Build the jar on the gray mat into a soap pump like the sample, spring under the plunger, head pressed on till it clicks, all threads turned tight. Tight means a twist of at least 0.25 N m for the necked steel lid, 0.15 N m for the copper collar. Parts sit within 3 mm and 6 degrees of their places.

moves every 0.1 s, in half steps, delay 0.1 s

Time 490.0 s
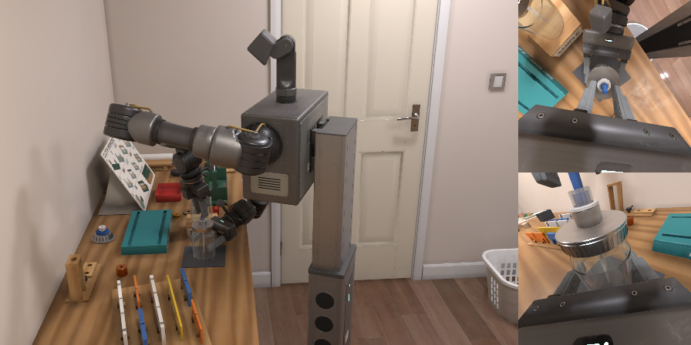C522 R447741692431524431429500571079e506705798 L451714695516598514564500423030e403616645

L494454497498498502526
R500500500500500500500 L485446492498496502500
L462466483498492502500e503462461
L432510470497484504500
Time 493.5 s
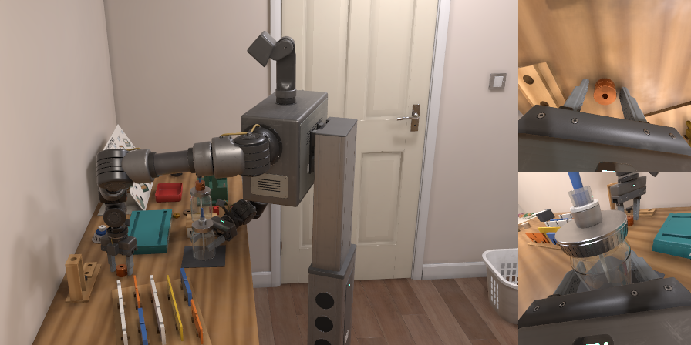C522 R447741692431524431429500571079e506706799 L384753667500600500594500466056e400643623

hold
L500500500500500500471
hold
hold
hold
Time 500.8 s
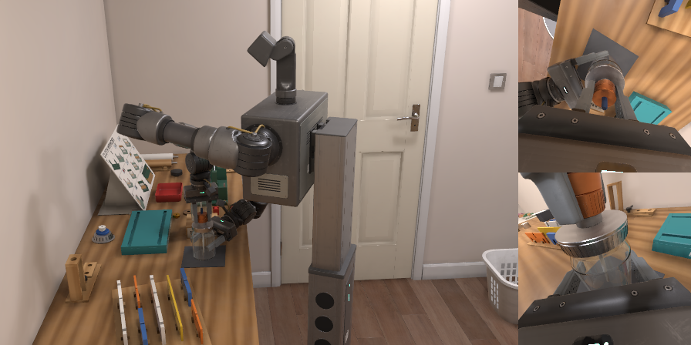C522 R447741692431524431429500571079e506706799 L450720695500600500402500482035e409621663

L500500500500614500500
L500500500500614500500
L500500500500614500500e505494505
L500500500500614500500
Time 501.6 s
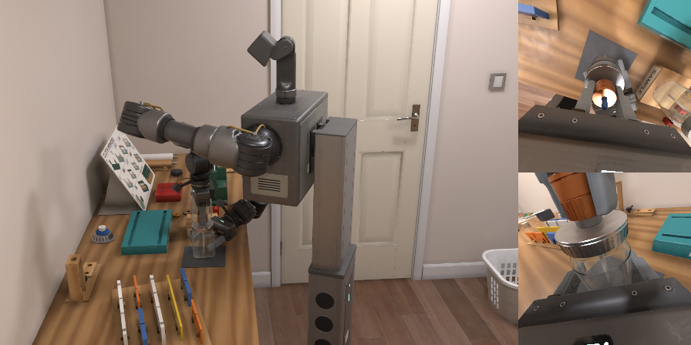C522 R447741692432524431429500571079e506706798 L450720695500600500488500599035e409620663

L500500500500610500500
L502500500500592500500
L502500500500568500500
L500500500500536500500
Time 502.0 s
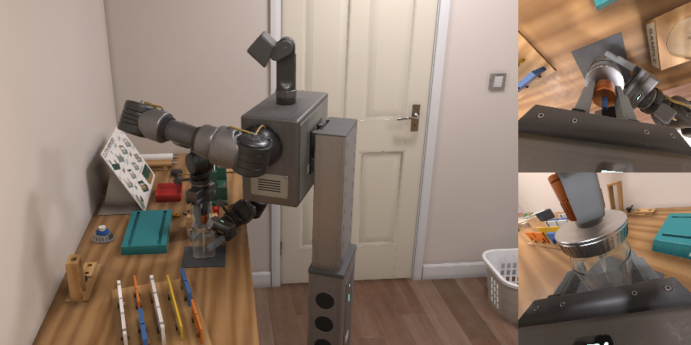C522 R447741692432524431429500571079e505706799 L450720695500600500556500583035e409619664

hold
L500500500500502500500
hold
hold
L500500500500500500510
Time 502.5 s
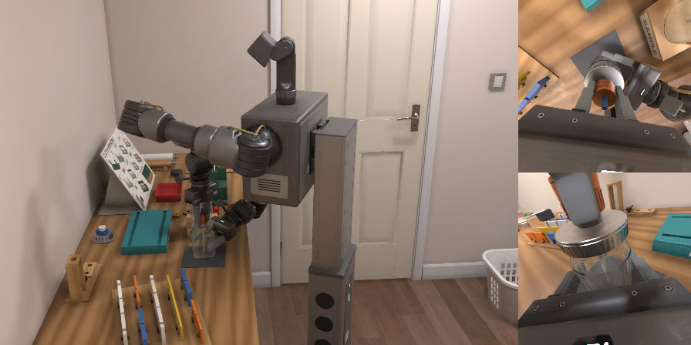C522 R447741692432524431429500571079e505706799 L450721695500600500564500577035e410619664

hold
hold
hold
L502500498500488500500e502494504
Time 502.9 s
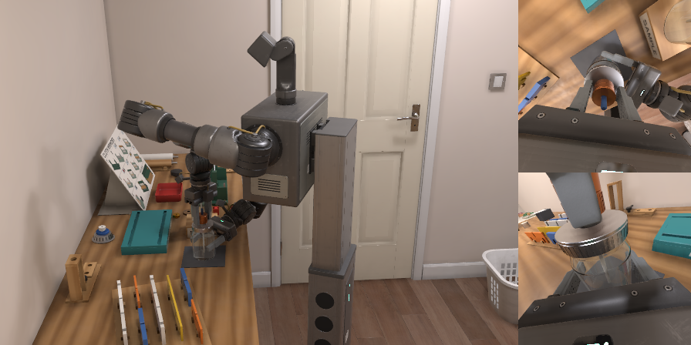C522 R447741692432525431429500571079e505706799 L450721695500600500564500577045e410619664

L502500498500468500500
L500500500500444500500
L500500500500420500500
L500500500500406500500
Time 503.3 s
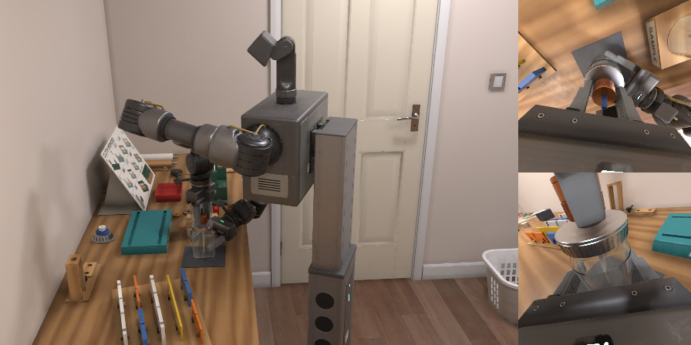C522 R447741692432525431429500571079e505706798 L450721695500600500546500589045e410619664

L500500498500398500500e498502496
L500500498500394500500
L500498500500392500500
L500500500500392500500
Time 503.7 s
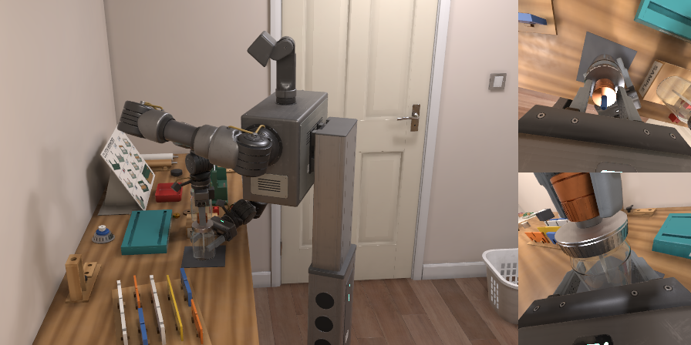C522 R447741692432525431429500571079e505706799 L450721695500600500477500597045e409620663

L500500500500392500500e500500500
L500500500500390500500
L500498500500390500500
L500500500500392500500
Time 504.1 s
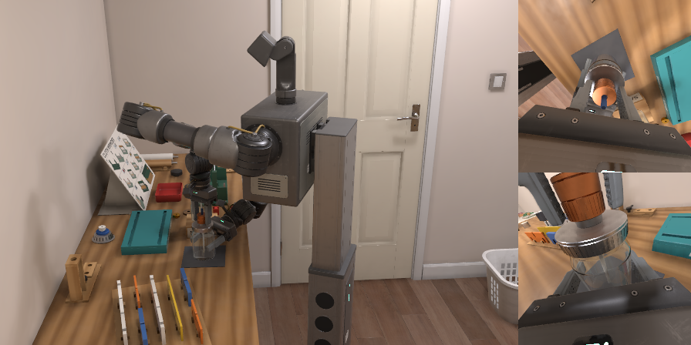C522 R447741692432525431429500571079e505706798 L450721695500600500415500553045e409620663

L500500498500392500500e500502498
L500500498500392502500
L502500500500392502500
L502500500500390500500
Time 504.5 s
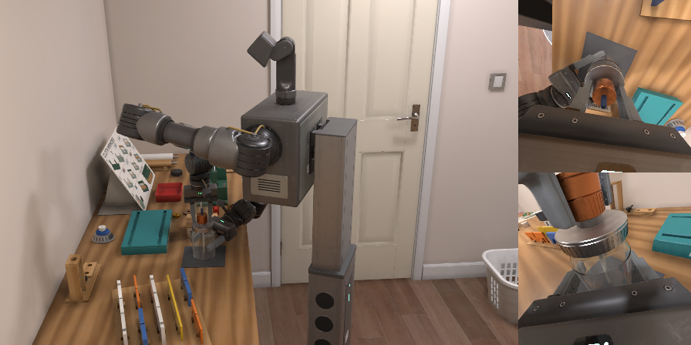C522 R447741692432525431429500571079e505706799 L450721695500600500402500478045e409621663

L500500500500392500500e498502498
L500500500500392500500
L500500500500390500500
L500500500500392500500e500500500
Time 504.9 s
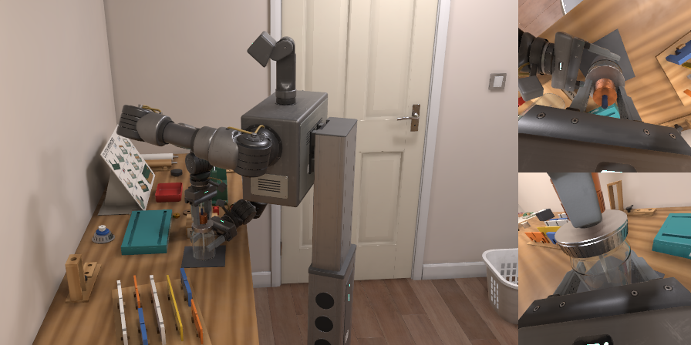C522 R447741692432525431429500571079e505706799 L450721695500600500446500416045e409622663

L500500500500392500500
L500500500500392500500
L500500500500390500500
L500498498500392500500
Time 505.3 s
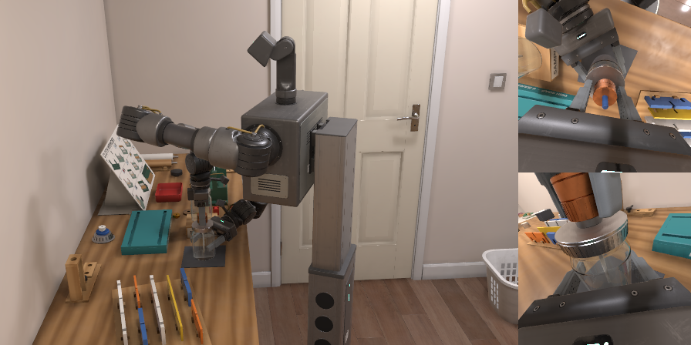C522 R447741692432525431429500571079e505706798 L450721695500600500521500402045e408623662

L500500498500392500500e500500500
L500500500500390500500
L500500500500390500500
L502500500500394500500
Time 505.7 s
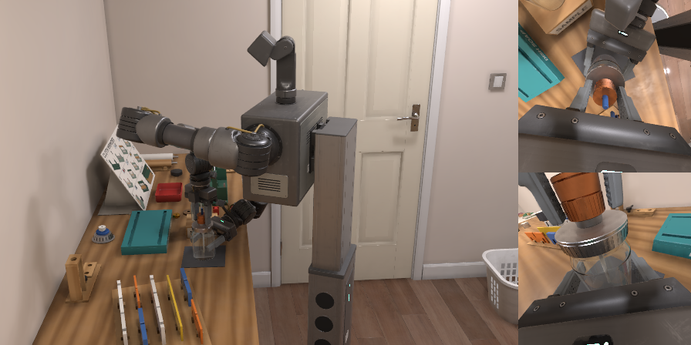C522 R447741692432524431429500571079e505706798 L450721695500600500584500446045e408623662

L500500498500400500500e500498500
L500500498500412500500
L500500500500428500500
L502500500500454500482
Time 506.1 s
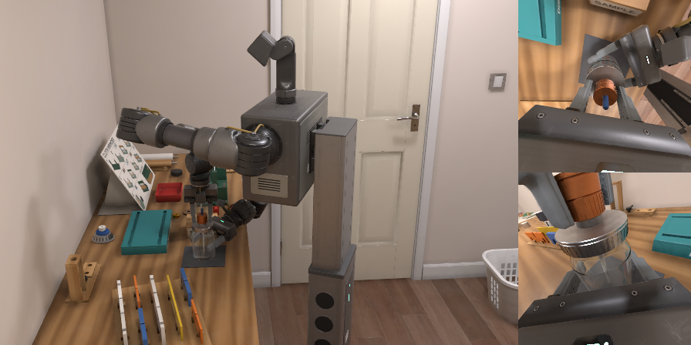C522 R447741692432525431429500571079e505706798 L450721695500600500599500514045e408624662

L500500500500478500500
hold
hold
hold
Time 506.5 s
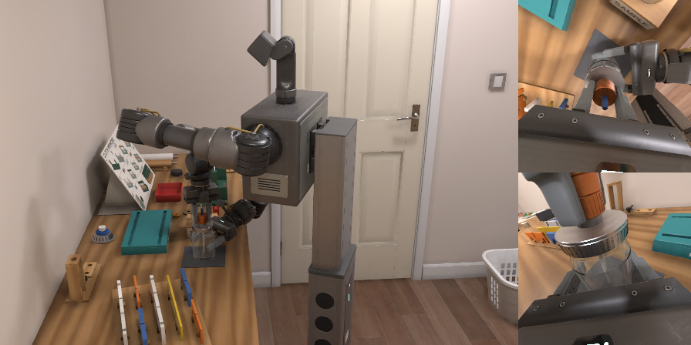C522 R447741692432525431429500571079e505706798 L450721695500600500594500535035e408624662

hold
L500500500500512500500
L500500500500532500500
L500500500500558500500
L500500500500578500500
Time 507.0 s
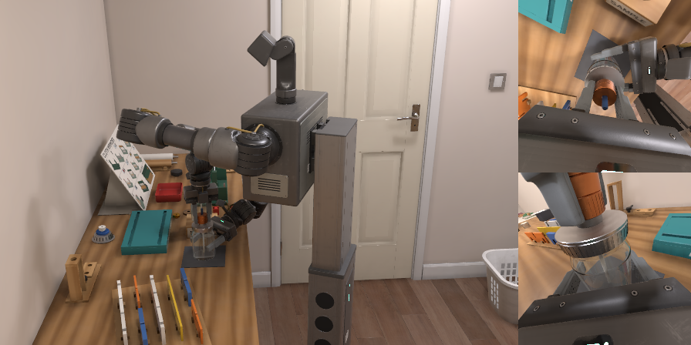C522 R447741692431525431429500571079e506706798 L450721695500600500597500525035e408624662

L500500500500594500500
L500500500500604500500e500492500
L500500500500608500500
L500500500500608500500
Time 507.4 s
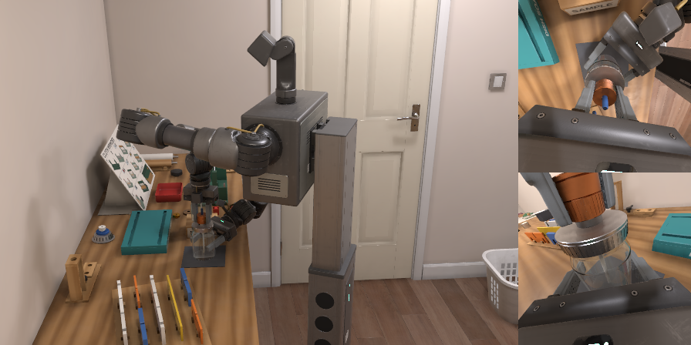C522 R447741692431525431429500571079e505706798 L450721695500600500593500462035e408624662

L500500500500608500500
L500500498500608500500e502492502
L500500498500608500500
L500500500500610500500
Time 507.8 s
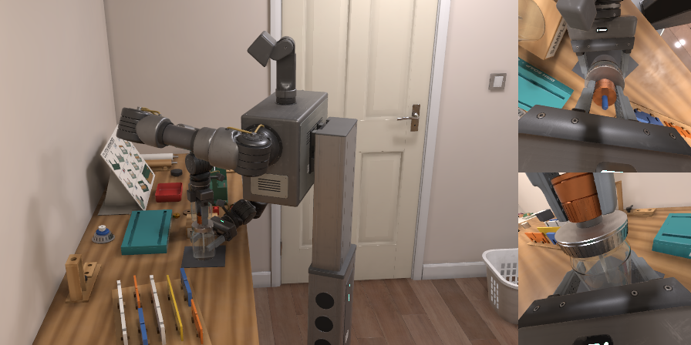C522 R447741692431525431429500571079e505706798 L450721695500600500540500408035e408623662

L500500500500608500500
L500500500500608500500
L500500500500610500500e500492502
L500500500500610500500
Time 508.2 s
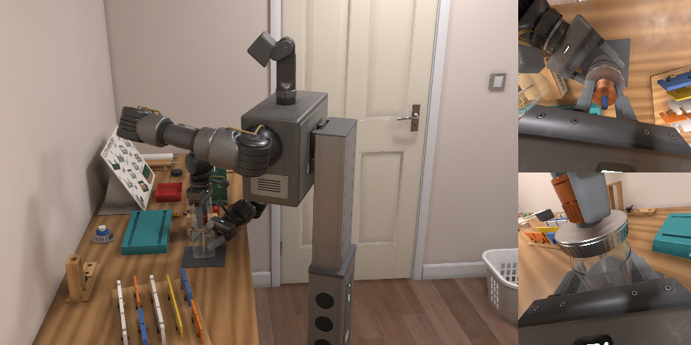C522 R447741692431524431429500571079e505706798 L450721695500600500464500407035e408623662

L500500500500610500500
L500500500502610500500
L500500500502608500500e504492503
L500500500502608500500
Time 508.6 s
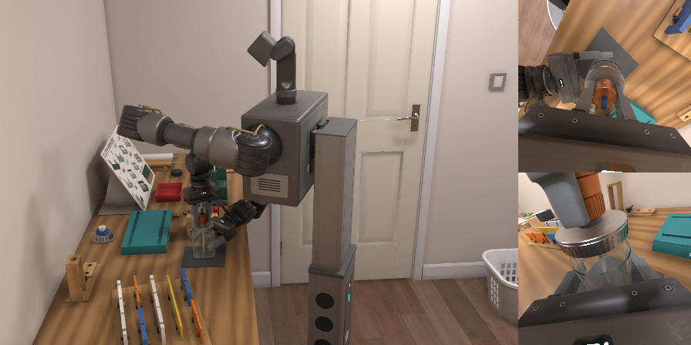C522 R447741692431524431429500571079e505706798 L450721695500600500409500460035e408622662

L500500500500610500500
L500500502500610500500
L500500502502608500500
L500500500502608500500
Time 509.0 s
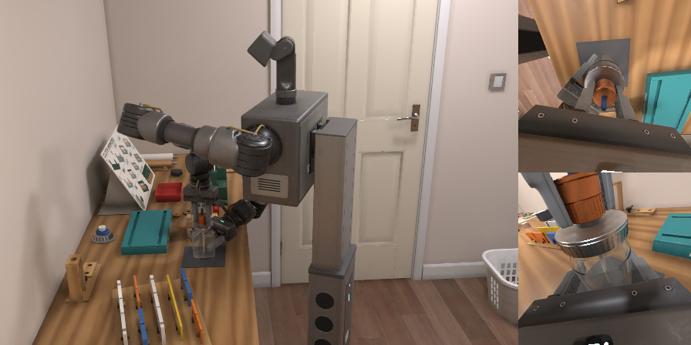C522 R447741692431524431429500571079e505706798 L450721695500600499407500536035e409621663

L500500500502610500500e504492503
L500500500502608500500
L500500502500608500500
L500500502500608500500
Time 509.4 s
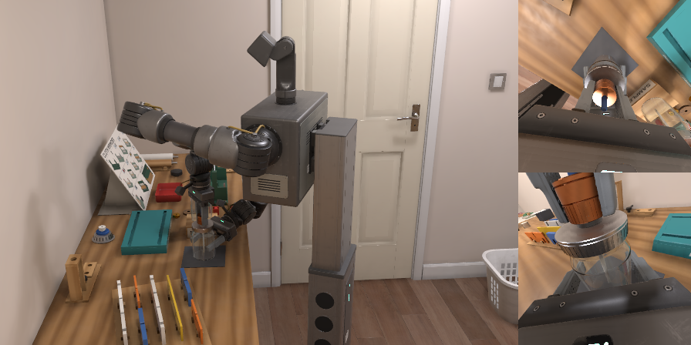C522 R447741692431525431429500571079e505706798 L450721695500600500459500591035e409620664

L500500500502606500500
L500500500502602500500
L500500500502590500500e502494500
L500500500500572500500
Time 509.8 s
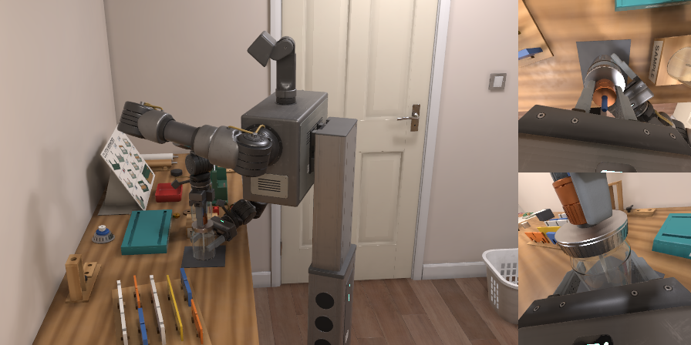C522 R447741692431525431429500571079e505706798 L450721695500600500532500595035e409620664

L500500500500548500500
L500500500500522500500
hold
hold
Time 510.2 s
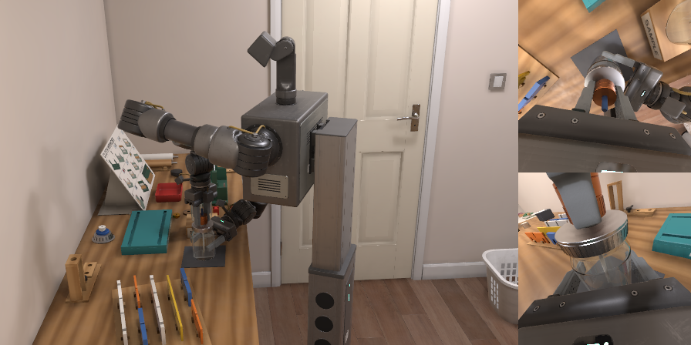C522 R447741692431525431429500571079e505706798 L450721695500600500564500577035e410619664

L500500500500500500511
hold
hold
hold
L502500500500496500500
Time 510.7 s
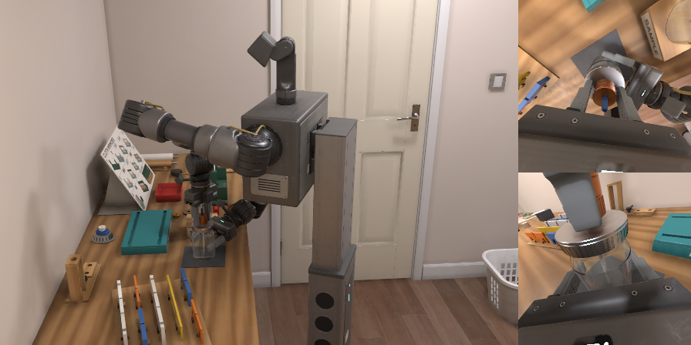C522 R447741692431524431429500571079e505706798 L450721695500600500564500577046e410619664

L502500500500476500500
L500498500500452500500
L500498500502422500500
L500500500502402500500e498502496
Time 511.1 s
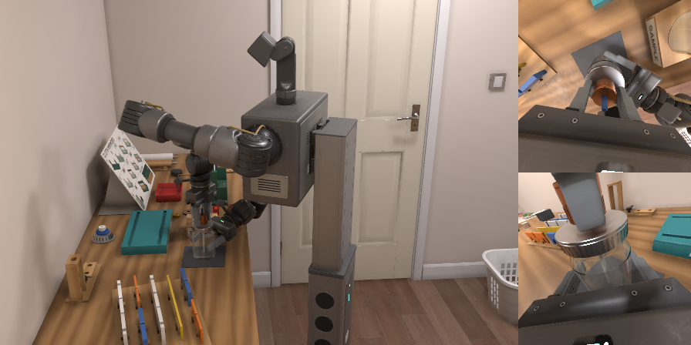C522 R447741692432524431429500571079e505706799 L450721695500600500550501587046e410619664

L500502498500392500500
L500500500500390500500
L502500500500390500500
L500500500500390500500e498500498
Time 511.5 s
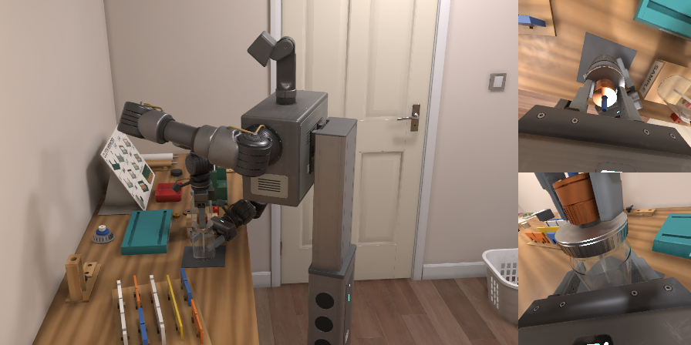C522 R447741692431524431429500571079e505706798 L450721695500600500478500598046e409620663

L500500500500388500500
L500498500500390500500
L500500500500390500500
L500500500500388500500e500502500
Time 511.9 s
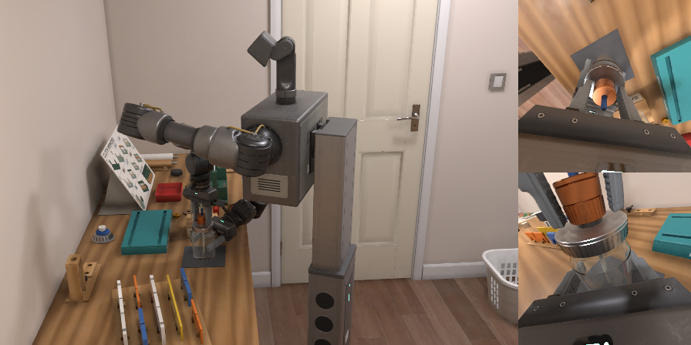C522 R447741692431524431429500571079e505706798 L450721695500600500416500554046e409621663

L500500500500390500500
L500500500500394500500
L500500500500410500500
L500500498500432500481
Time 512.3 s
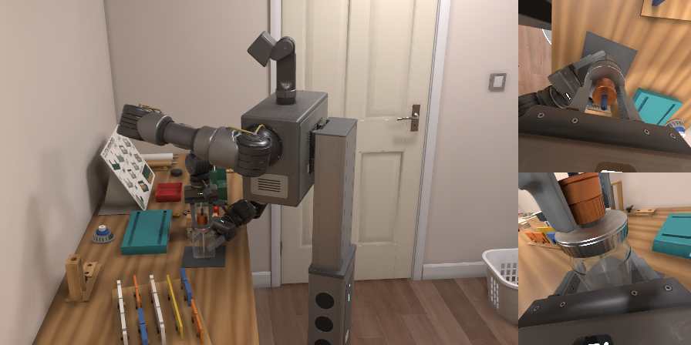C522 R447741692431524431429500571079e505706798 L450721695500600500403500478046e409622663

L500500498500460500500
hold
hold
hold
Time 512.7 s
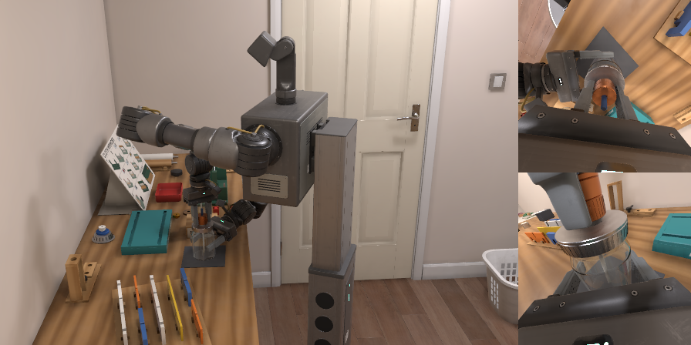C522 R447741692432524431429500571079e505706798 L450721695500600500415500447036e408623662

hold
L500500500500504500500
L500500500500522500500e502492504
L500500500500546500500
L500500500500568500500
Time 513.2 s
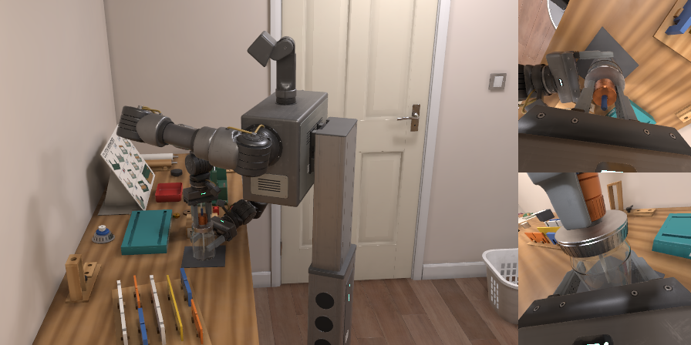C522 R447741692431524431429500571079e506706798 L450721695500600500410500457035e409622663

L500500500500580500500
L500500500500586500500
L500500500502588500500
L500500500502588500500e502492500
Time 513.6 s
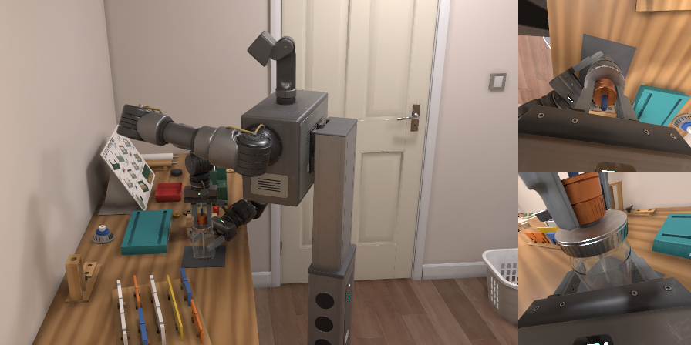C522 R447741692431524431429500571079e506706798 L450721695500600500400500505035e409622663

L500500500500588500500
L500500500500586500500
L500500500500588500500
L500500500500588500500
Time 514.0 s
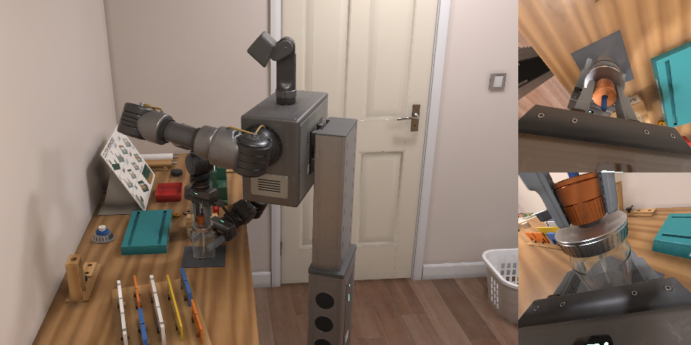C522 R447741692431524431429500571079e505706798 L450721695500600500422500563035e409621663

L500500500500588500500
L500500500500588500500
L500500500500586500500e502492504
L500500500500586500500
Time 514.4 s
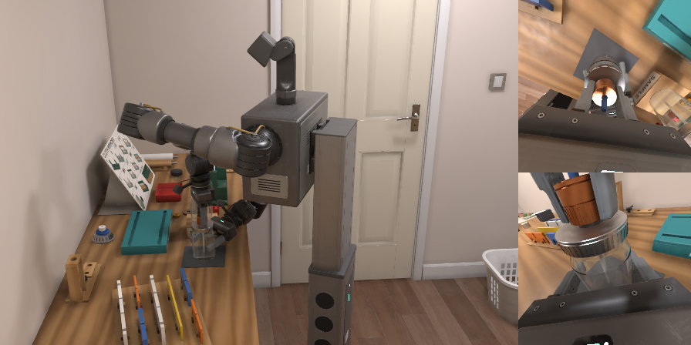C522 R447741692431524431429500571079e505706798 L450722695500600500474500597035e409621663

L500498500500586500500
L500498500500574500500
L500498500500560500500
L500498500500536500500
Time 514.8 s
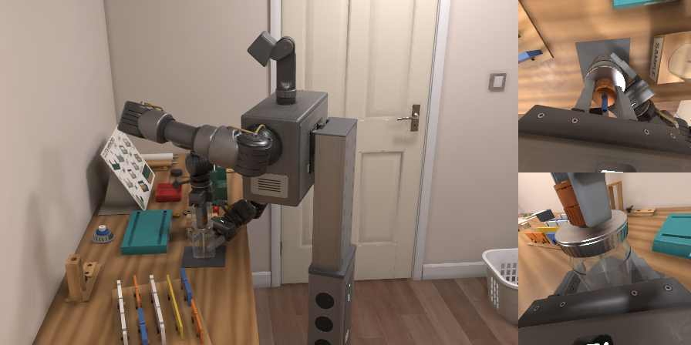C522 R447741692431524431429500571079e506706798 L450722695500600500532500595035e409620664

hold
hold
hold
hold
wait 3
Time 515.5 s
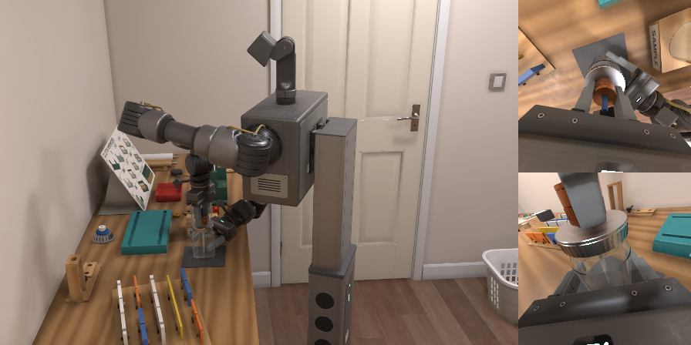C522 R447741692432524431429500571079e505706798 L450722695500600500547500588035e409620664

L500496500502510500500
L500496500502522500500
L500496500500526500500
L502498500500524500500
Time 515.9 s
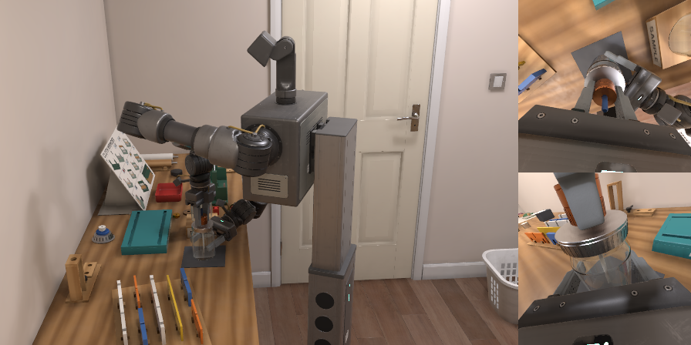C522 R447741692431524431429500571079e505706798 L450722695500600500555500583035e409620663

L502498502500516500500
hold
L500496500
hold
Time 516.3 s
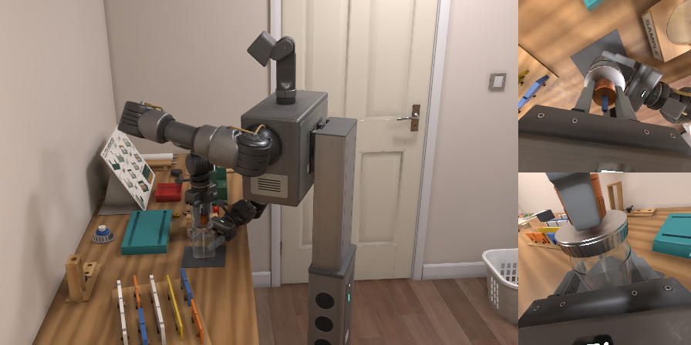C522 R447741692431524431429500571079e506706798 L450722695500600499563500578035e409620664

hold
hold
L500494500
L500490500
hold
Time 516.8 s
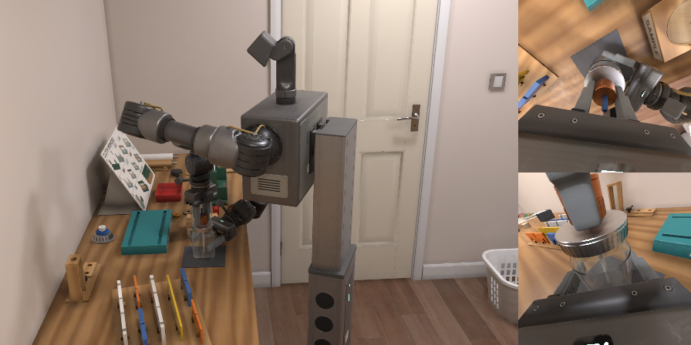C522 R447741692431524431429500571079e505706798 L450721695500600500563500578035e409620664

hold
hold
L502498500
L502500502502500500510
hold
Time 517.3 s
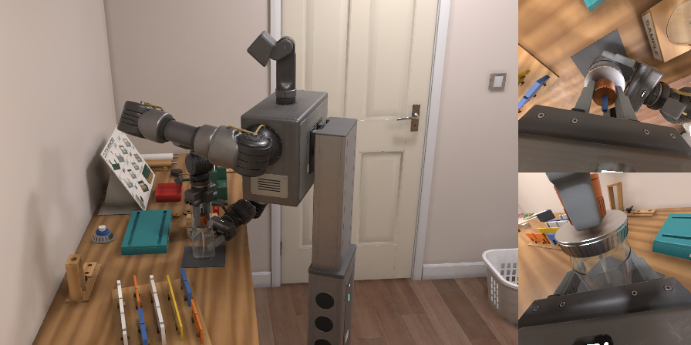C522 R447741692432524431429500571079e505706798 L450721695500600500563500578035e409620664

L500498500
hold
L500500498500496500500e502494502
L500500500500478500500e505494505
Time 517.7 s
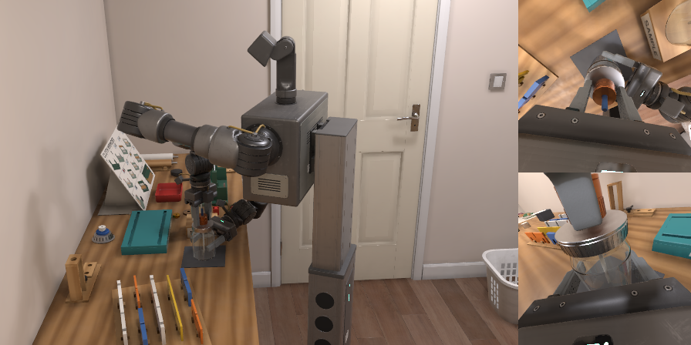C522 R447741692431524431429500571079e505706798 L450721695500600500562500578045e409620663

L500500500500454500500
L500500500500426500500
L500500498500404500500
L500498498500392500500
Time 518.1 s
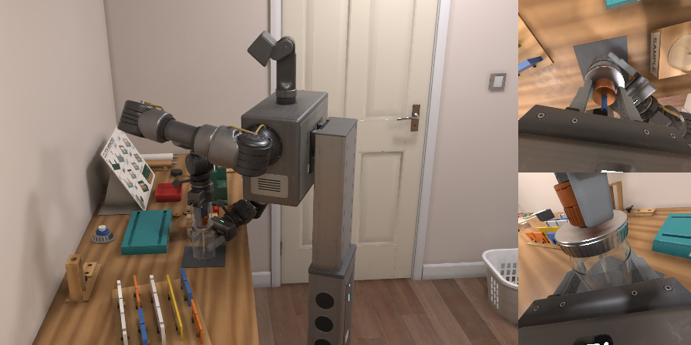C522 R447741692431524431429500571079e505706798 L450721695500600500527500596045e409619664

L502498500500388500500e498500498
L500500500500386500500
L500500500500384500500
L500498500500384500500e500500500
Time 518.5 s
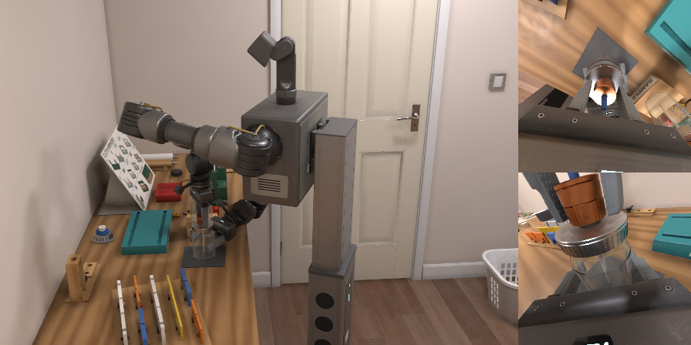C522 R447741692431524431429500571079e506706798 L450721695500600500449500586045e409620663

L500498500500384500500
L500498500500384500500
L500500500500384500500
L500500500500384500500e500500500
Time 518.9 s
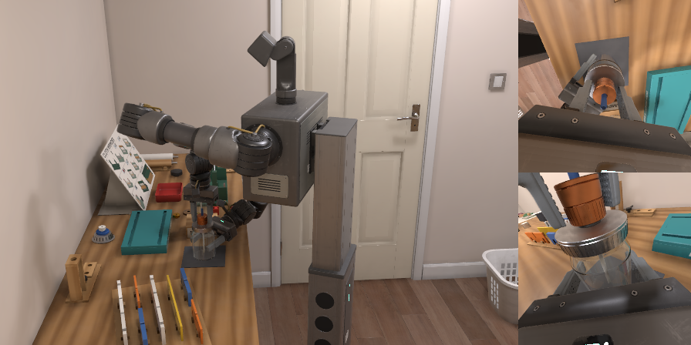C522 R447741692431524431429500571079e506706798 L450721695500600500402500520045e409621663

L500500498500386500500
L502498498500386500500
L502498500500384500500
L500500500500384500500e500500500
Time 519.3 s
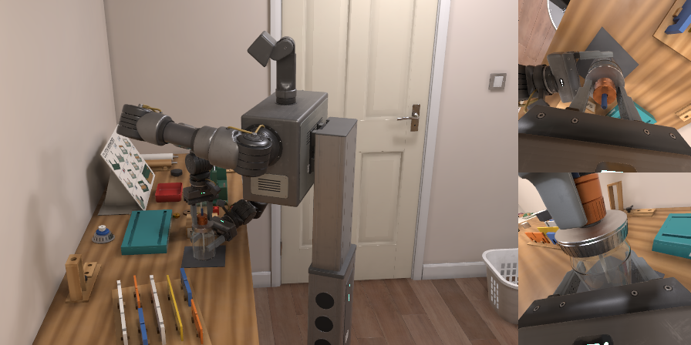C522 R447741692431524431429500571079e506706798 L450721695500600500425500434045e408622662

L500500500500386500500
L500498500500384500500
L500498500500384500500
L500500500500384500500
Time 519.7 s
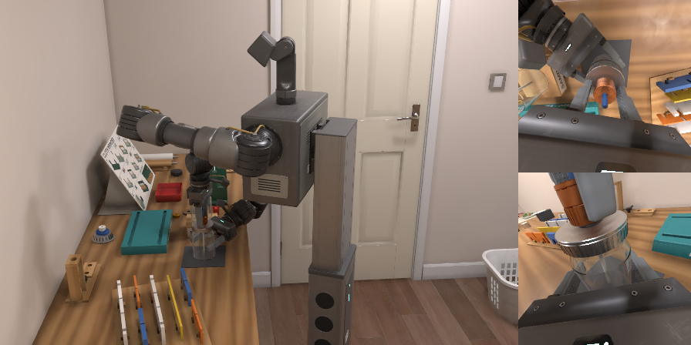C522 R447741692431524431429500571079e505706798 L450720695500600500488500401045e408622662

L500500500500384500500e502500504
L500498500500384500500
L500498500500384500500
L500500498500386500500
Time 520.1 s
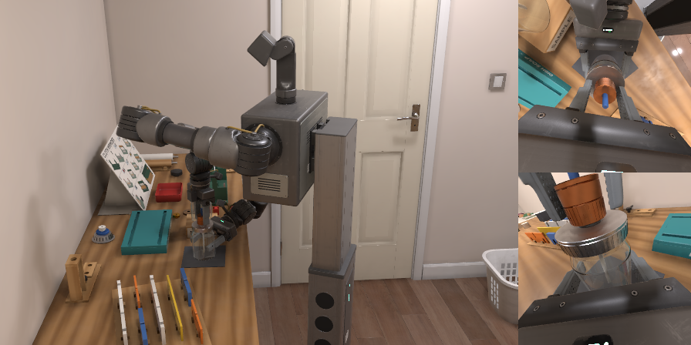C522 R447741692431524431429500571079e506706798 L450720695500600500565500424045e408623662

L500500498500386500500e500500500
L500498500500388500500
L502498500500394500500
L500500500500412498500
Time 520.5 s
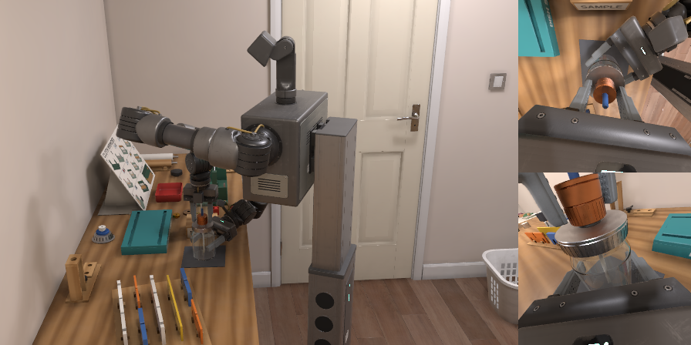C522 R447741692431524431429500571079e506706798 L450720695500600500600500495045e408623662

L500500500500434498482
L500500500500462500500
hold
hold
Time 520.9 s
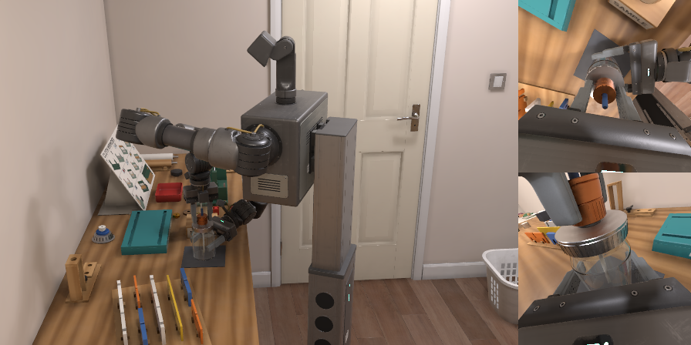C522 R447741692431524431429500571079e506706798 L450720695500600500594500534036e408624661

hold
hold
L500500500500504500500
L500500500500522500500
L500500500500544500500
